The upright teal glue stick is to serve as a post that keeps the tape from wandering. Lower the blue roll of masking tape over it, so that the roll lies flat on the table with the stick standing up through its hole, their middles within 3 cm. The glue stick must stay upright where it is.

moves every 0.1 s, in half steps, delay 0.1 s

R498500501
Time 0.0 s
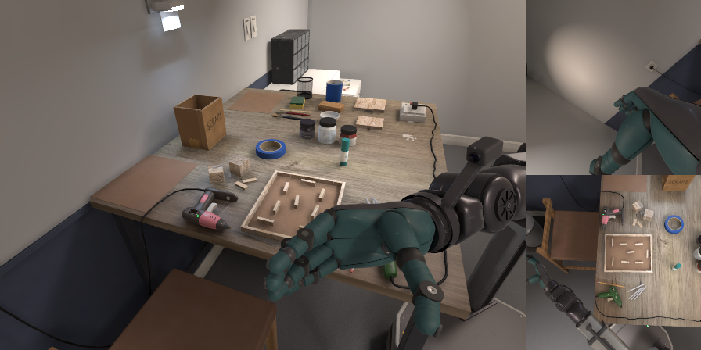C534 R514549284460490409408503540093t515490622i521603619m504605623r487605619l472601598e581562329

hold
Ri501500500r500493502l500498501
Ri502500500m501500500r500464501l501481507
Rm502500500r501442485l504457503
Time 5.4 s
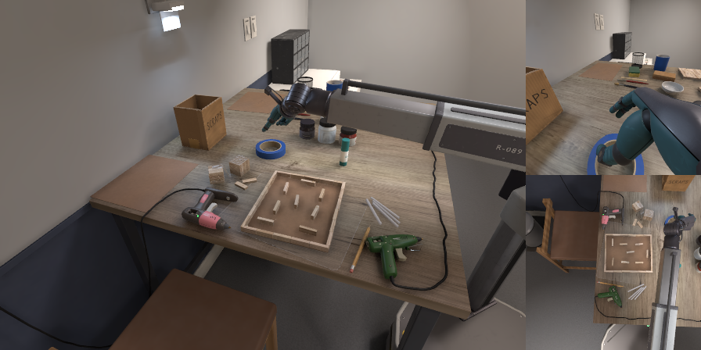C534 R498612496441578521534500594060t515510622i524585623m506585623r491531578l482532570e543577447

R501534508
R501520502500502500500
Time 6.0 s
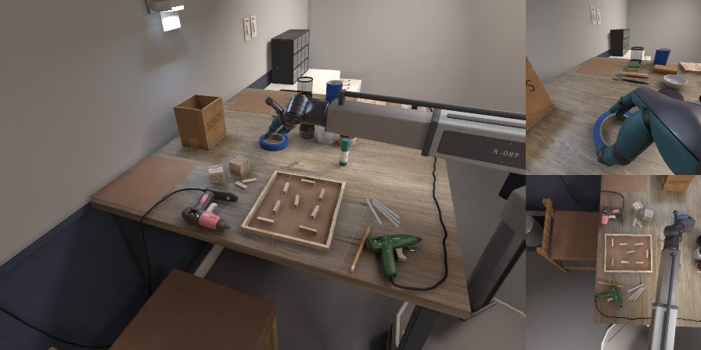C534 R499620499441578522535500594060t515510622i524585623m506585623r491531578l482532570e543584449

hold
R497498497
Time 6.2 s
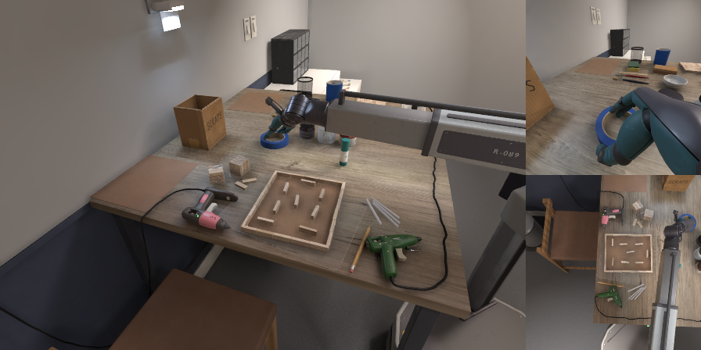C534 R498620499441578522535500594060t515510622i524585623m506585623r491531578l482532570e543584449

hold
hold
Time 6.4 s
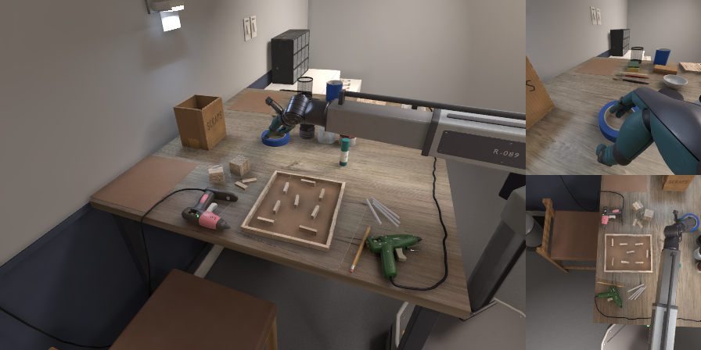C534 R498620499441578522535500594060t515510622i524585623m506585623r491531578l482532570e543583449

hold
R500498511
R500498523500498500500
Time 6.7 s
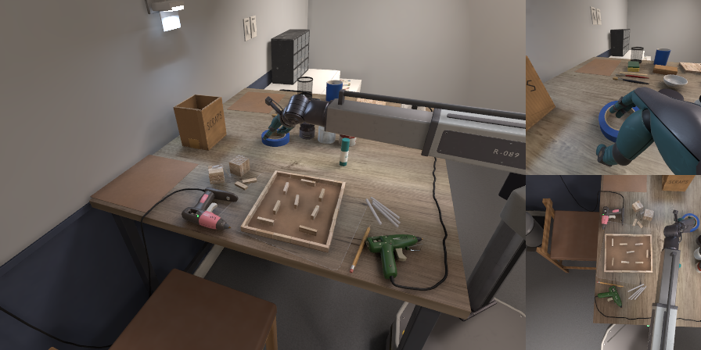C534 R498620499441578522535500594060t515510622i524585623m506585623r491531578l482532570e543583449

R501496532500488500500
R502496533500478500500
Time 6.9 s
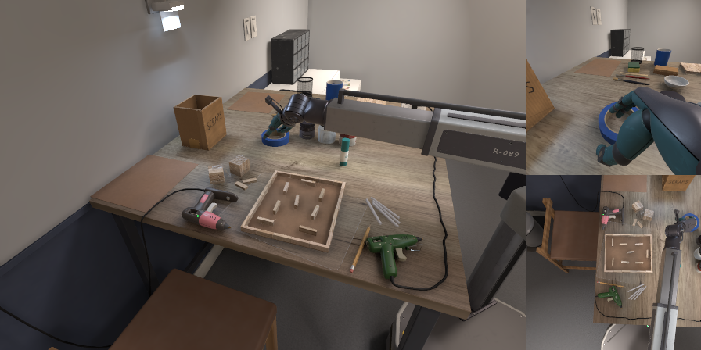C534 R498620501441578522535500594060t515510622i524585623m506585623r491531578l482532570e543583451

R502496533500466500500
R501496532502458499500
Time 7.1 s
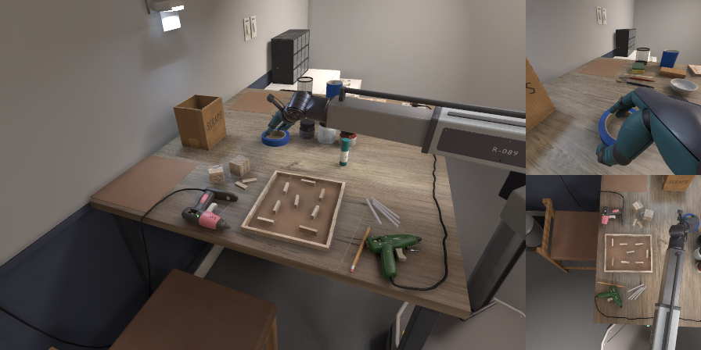C534 R498619504439578517528501596060t515510622i524585623m506585623r491531578l482532570e545583456

R502496533502452499500
R502496535500450500500
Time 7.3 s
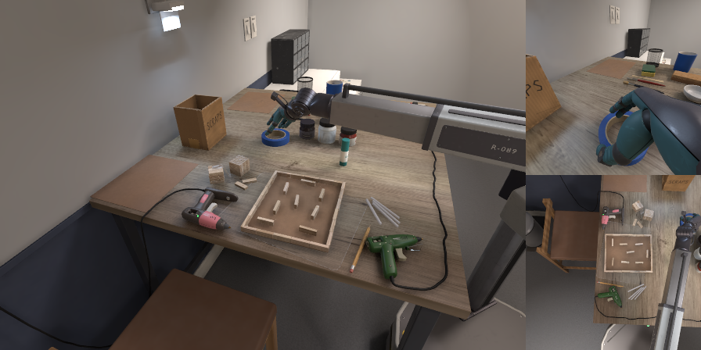C534 R498619507438578508513500599060t515510622i524585623m506585623r491531578l482532570e549583462

R502496535500450500500
R502496533501452502500
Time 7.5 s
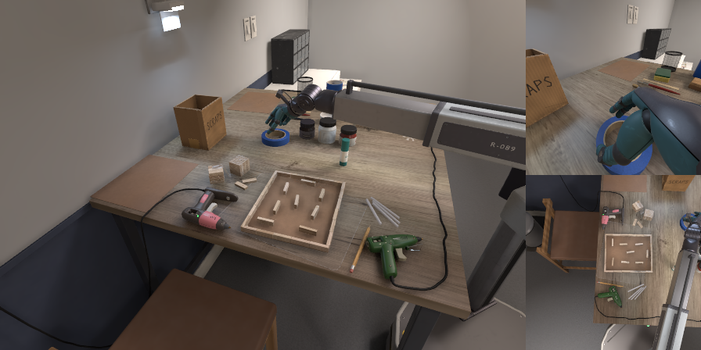C534 R499619511438578497496500600060t515510622i524585623m506585623r491531578l482532570e554583470

R498496530501454502500
R499496526500460500500
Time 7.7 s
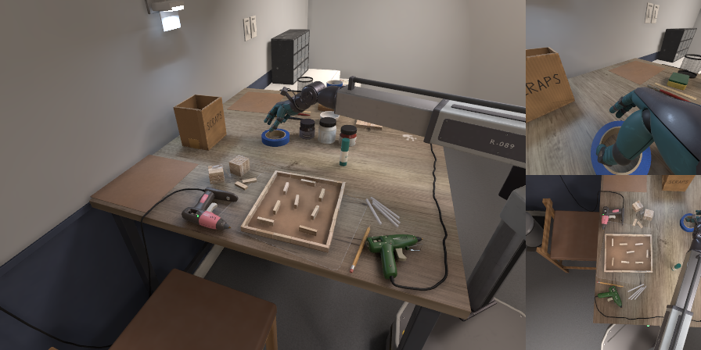C534 R499619514439578487479500598060t515510622i524585623m506585623r491531578l482532570e557582478

R499494522500466500500
R499496520501470502500
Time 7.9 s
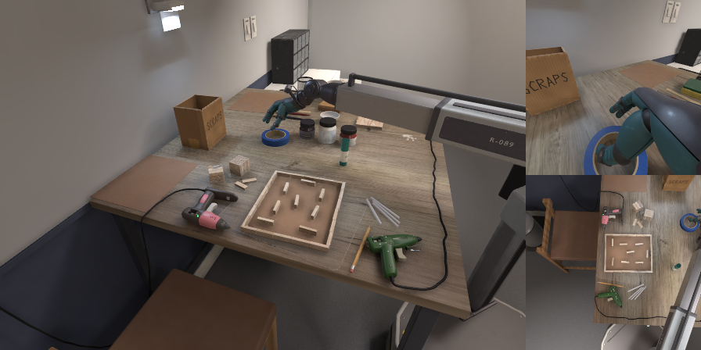C534 R499619517442578478464500593060t515510622i524585623m506585623r491531578l482532570e559582486

R497498516500476500500
R499498513500480500500
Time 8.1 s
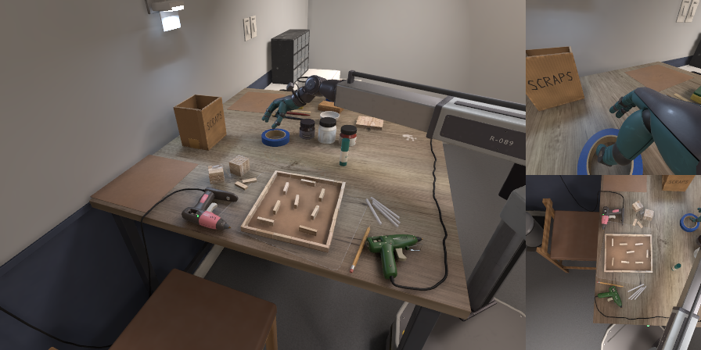C534 R499618519444578472454500589060t515510622i524585623m506585623r491531578l482532570e560582492

R499496513500486500500
R500498513500492500500
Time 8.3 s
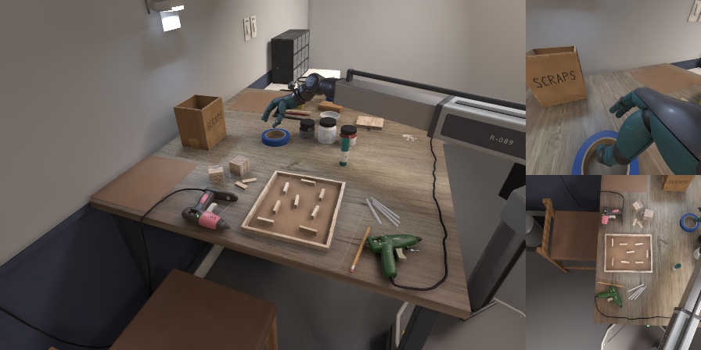C534 R499618520447578467448500585060t515510622i524585623m506585623r491531578l482532570e560582497

R500498506
hold
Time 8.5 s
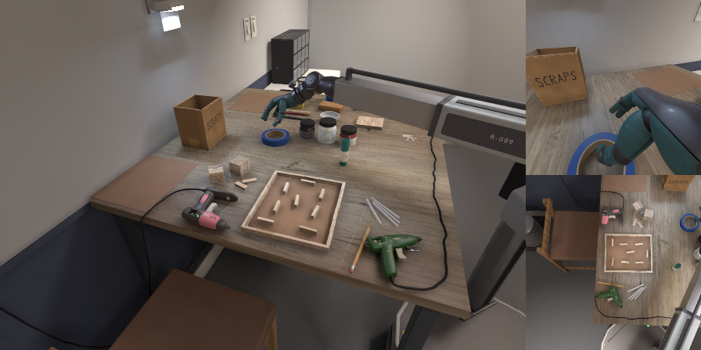C534 R499618522448578466445500584060t515510622i524585623m506585623r491531578l482532570e560582500

hold
hold
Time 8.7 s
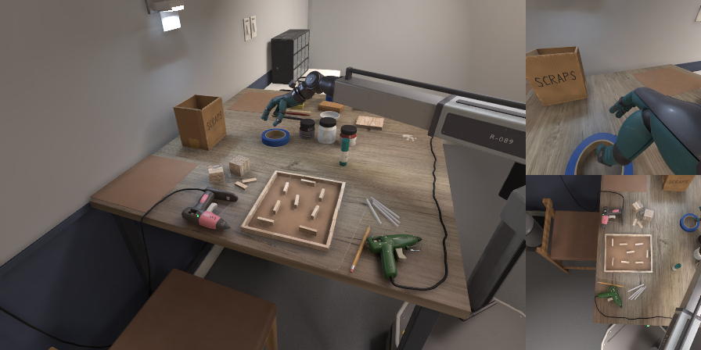C534 R499618522448578465445500583060t515510622i524585623m506585623r491531578l482532570e560582500

R497510497t500504500i500498500m500497500
R497520497t500508500i500494500m500493500
R497528499t500511500i500491500m500490500
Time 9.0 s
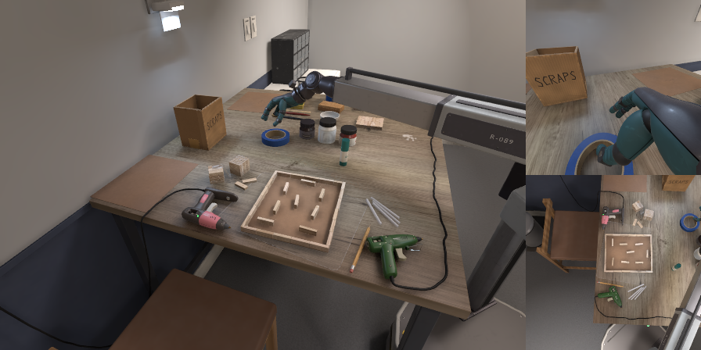C534 R499619522448578466445500583059t515510622i524585623m506585623r491531578l482532570e560582500

R499532498t500509500i500490500m500489500
R499534498t500506500i500490500m500489500
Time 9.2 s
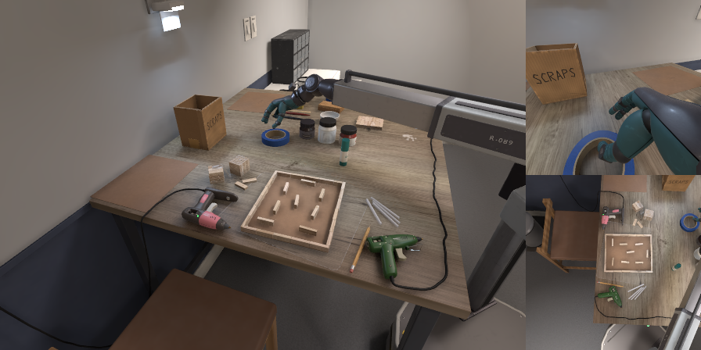C534 R499621522448578465445500583048t515517622i524580623m506579623r491531578l482532570e560585500

R499530498500500500500t500504500i500490500m500489500
R499524498t500504500i500490500m500489500
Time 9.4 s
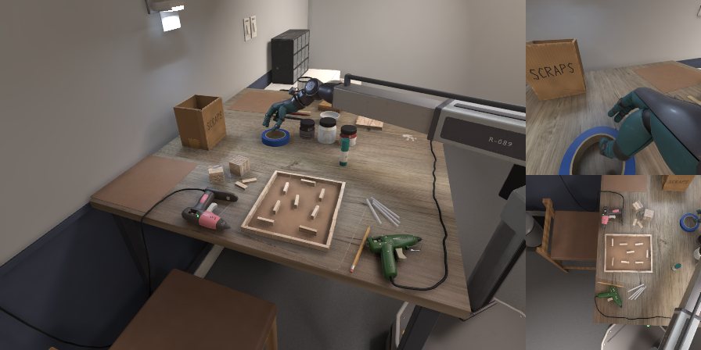C534 R499625522448578465445500583036t515521622i524573623m506572623r491531578l482532570e560588500

R499518496t500505500i500489499m500489500
R499512496t500507500i500493499m500495500
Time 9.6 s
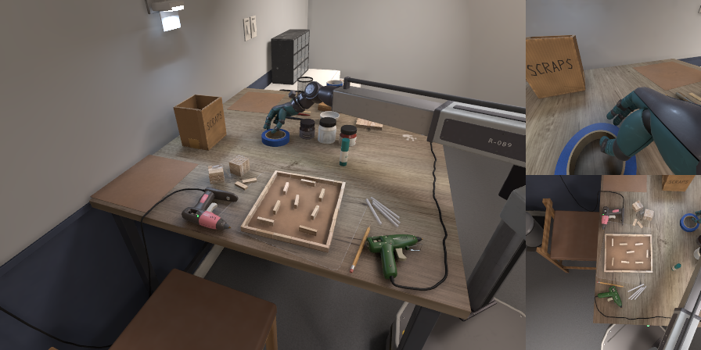C534 R499628523448578465445500583028t515523622i524567623m506565623r491531578l482532570e560590500

R499508496t500510500i500495499m501500500
Rt500511500i500497500m500502500
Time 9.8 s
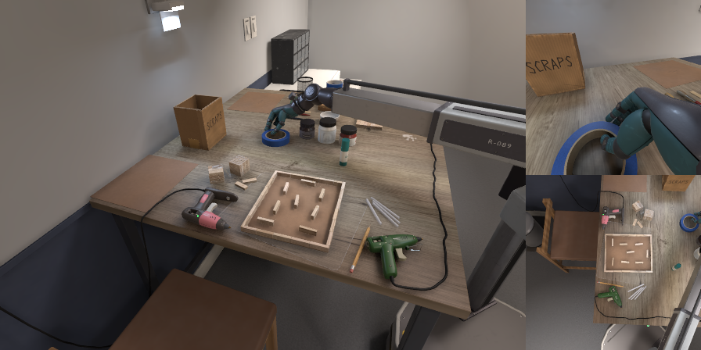C534 R499629522448578465445500583019t515527622i524561623m506560623r491531578l482532570e560592500

Rt500504498i500499500m500495499r500500499
Rt500508496i499495499m499491497r500499496l501500497
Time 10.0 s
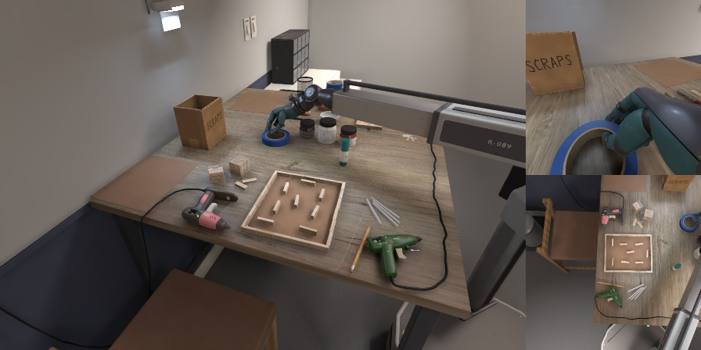C534 R499630522448578465445500583014t516532623i524560622m506562623r491531578l482532570e560592500

Rt501514493i498490497m499487495l502499496
Ri498492498m500491496r500499496
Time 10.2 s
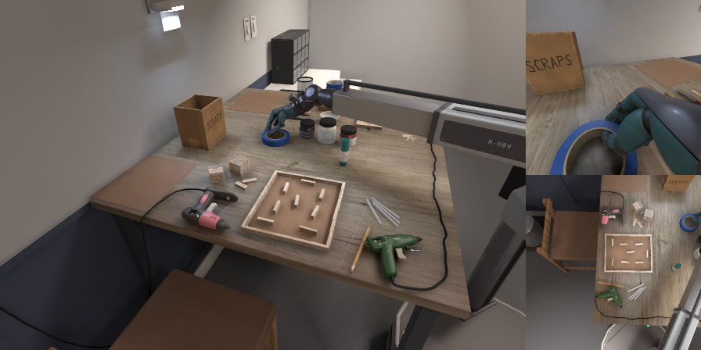C534 R499630522448578465445500583013t515531622i524559622m506559623r491531577l482532570e560592500

R499498498t502518493i499492497m500489496r500499496l502500496
Ri499492498r500499496l502500496
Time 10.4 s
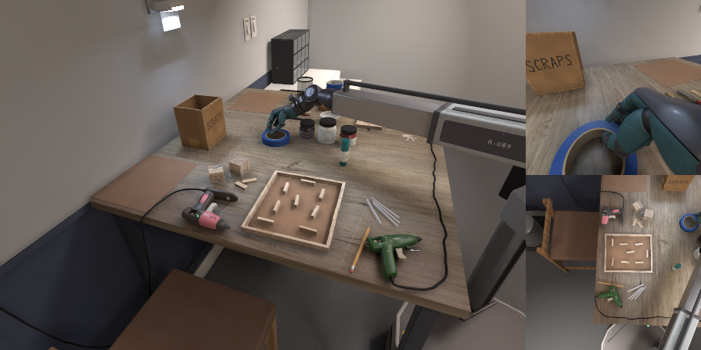C534 R499630522448578465445500583011t515532622i523558622m506558623r492530575l483531566e560592500

Rr500499496
R499496498r500499496l501499496
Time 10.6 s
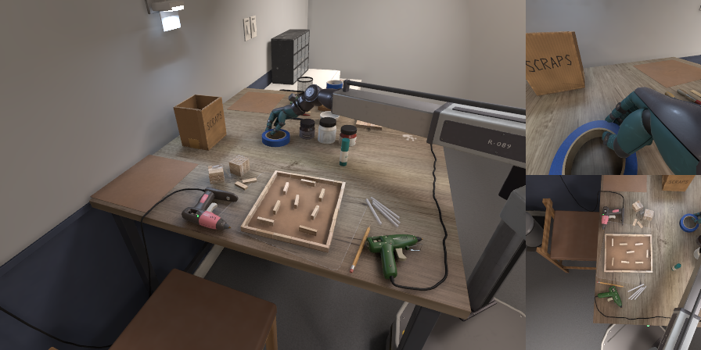C534 R499630522448578465445500583011t515532622i524557622m507558623r492530572l484531563e560592500

R499486498
R499472496r500499496l500499497
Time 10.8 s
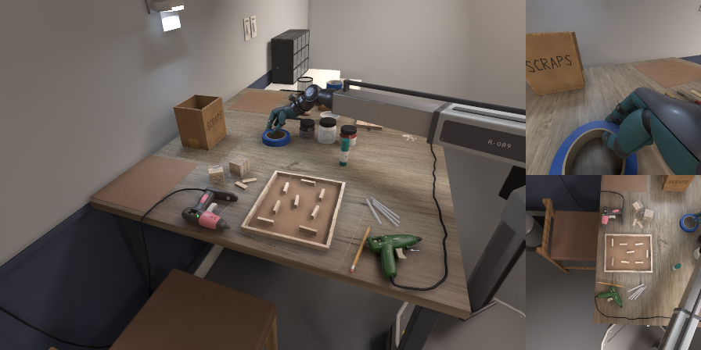C534 R499630522448578465445500583011t515531622i524557622m507557623r492529571l484531561e560592500

R499452496i499494498r500499496l500500498
R502436495500502500500
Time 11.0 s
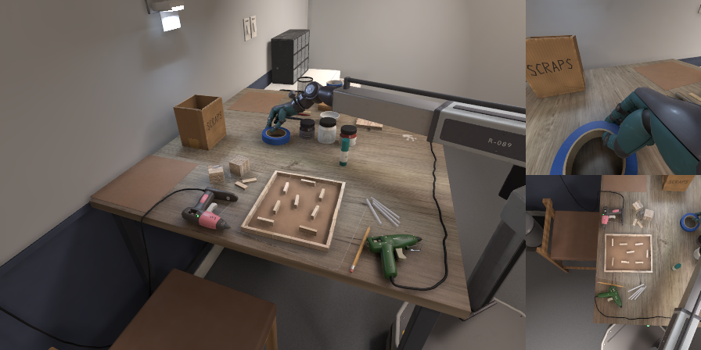C534 R499626522448578465445500583011t515531622i524556622m507558623r492529569l484530559e560590500

R513414489500510500500r500500496l500501498
R524404478500520500500
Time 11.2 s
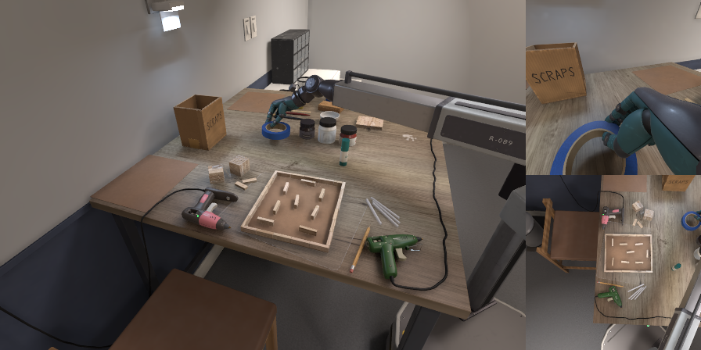C534 R499619522447578466446500584011t515531622i524556622m507558623r492528567l483530558e560585500

R541410461500536500500
R557424451500548500500r500500497
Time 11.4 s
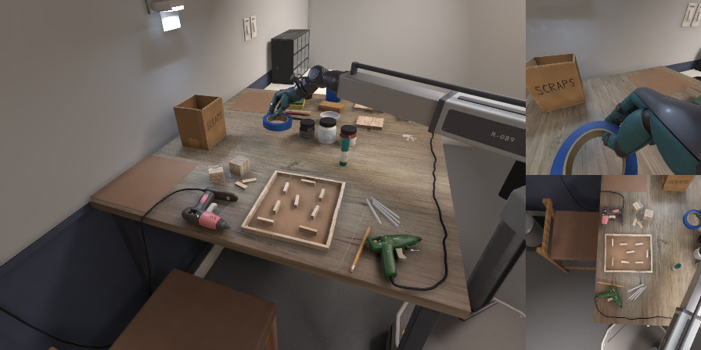C534 R502609520444578471454500589011t515531622i524556622m507558623r492528565l483531557e562576495

R570444442500554500500
R575462436500556500500
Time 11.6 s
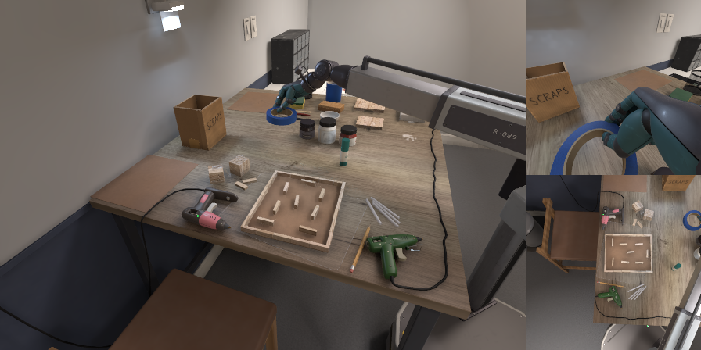C534 R509602515440578482471500596011t515531622i524556622m507558623r492528565l483531557e567569485

R580476432500556500500
R580486432499554498500
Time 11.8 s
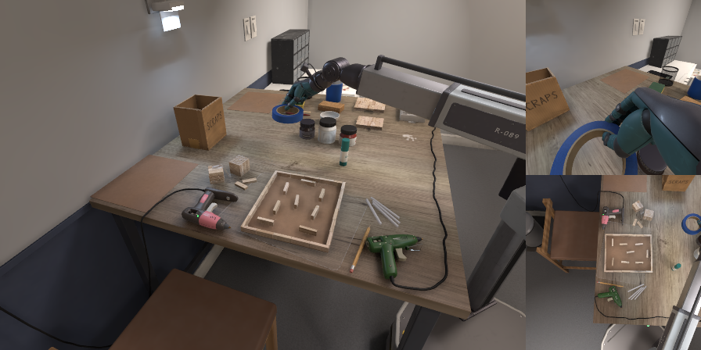C534 R517598509437577494490500600011t515531622i524556622m507558623r492528564l483531556e572566472

R581494430499556498500
R579498431499556498500
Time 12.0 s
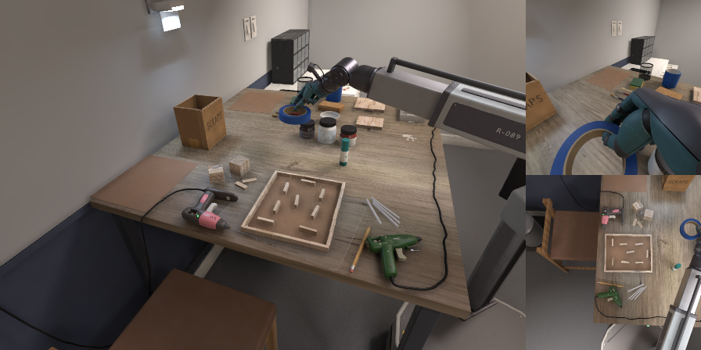C534 R526597503437577506510500600011t515531622i524556622m507558623r492528564l483531556e576565459

R578502429499556498500
R577502431499556498500t503519493r500501499
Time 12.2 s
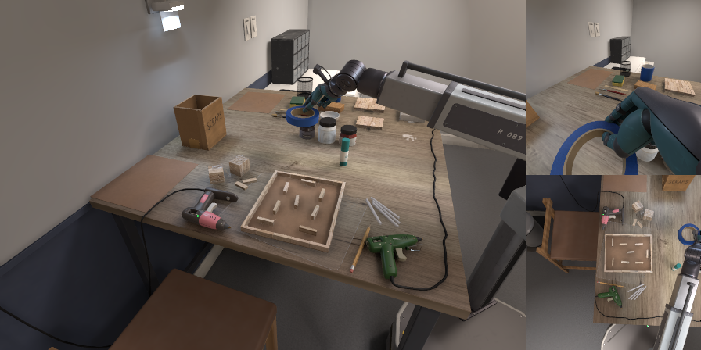C534 R534597497439577519529500596011t515531622i524556622m507558623r492528564l483531556e578565448

R577502431499556498500
R575502432499556498500
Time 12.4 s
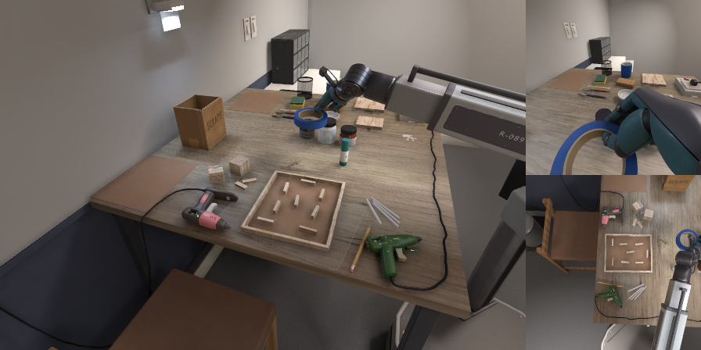C534 R543597490444577530548500588011t515531622i524556622m507558623r492529564l483531556e580565438

R574502430499556498500
R573502431499556498500
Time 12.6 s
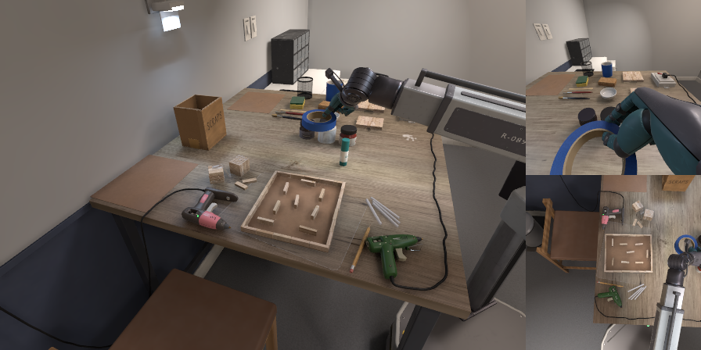C534 R551597483451577541564500577011t515531622i524556622m507558623r492529564l483531556e581565430

R568508435497550499500
R563516441497542499500
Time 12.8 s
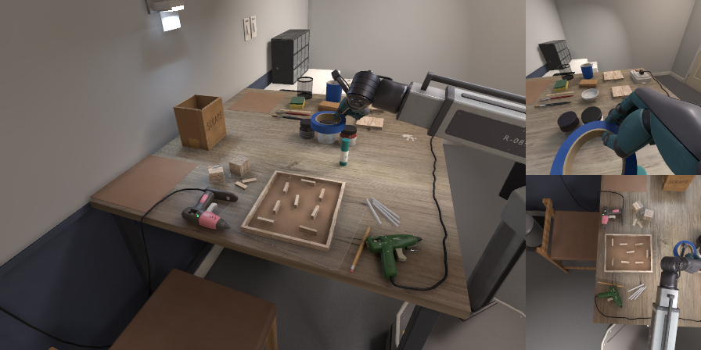C534 R559597477460577550578500563011t515531622i524556622m507557623r492529564l483531556e581565423

R555522452499530496500
R541524461499518496500
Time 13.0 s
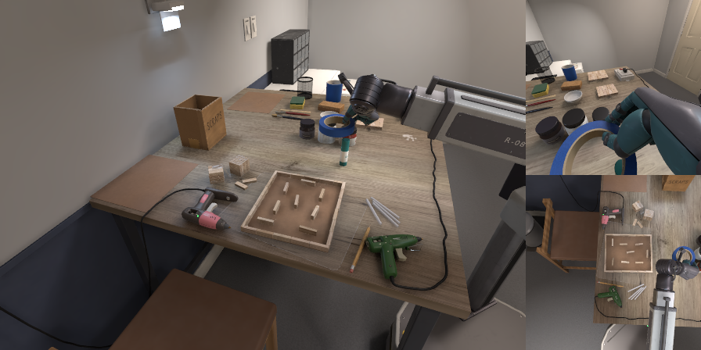C534 R566599471466577554585501552011t515531622i524556622m507557623r492529564l483531556e582566418

R526524473
R517520483
